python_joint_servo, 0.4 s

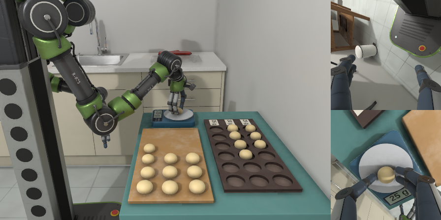R joints -29 15 111 17 -88 159, 500 47 908, 0 0 -100, -57 -82 0, 41, tips 0 -30 145, 12 29 147, -12 29 147. L joints -4 -52 126 0 -74 -71, 147 130 713, 16 -63 -76, -19 74 -65, 126, tips 0 75 145, 12 -74 147, -12 -74 147. Torso joints 577. Base. Camera 383 -1051 1351, 5 93 -38, 100 -6 -2
right.servo_j([-0.505, 0.255, 1.931, 0.289, -1.542, 2.767])
right.gripper.move(0.041)
right.move_thumb(0.000, -0.030, 0.145)
right.move_index(0.012, 0.029, 0.147)
right.move_middle(-0.012, 0.029, 0.147)
left.servo_j([-0.078, -0.913, 2.203, 0.008, -1.288, -1.242])
left.gripper.move(0.126)
left.move_thumb(0.000, 0.075, 0.145)
left.move_index(0.012, -0.074, 0.147)
left.move_middle(-0.012, -0.074, 0.147)
torso.move(0.577)
base.move(0.000, 0.000, 0.000)

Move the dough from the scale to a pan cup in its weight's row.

right.gripper.move(0.032)
right.move_thumb(0.000, -0.026, 0.146)
right.move_index(0.012, 0.024, 0.147)
right.move_middle(-0.012, 0.023, 0.147)
